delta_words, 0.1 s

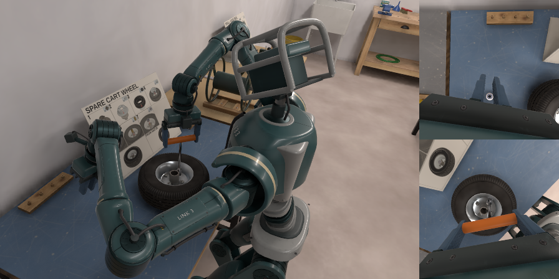R -36 634 909, -1 100 0, 91 0 42, 100. L -279 652 672, -33 94 5, 54 14 83, 17. Base. Camera 844, 6 56 83, 100 -10 0

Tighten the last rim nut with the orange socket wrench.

R down 1 close 10 L right 0 B500500500
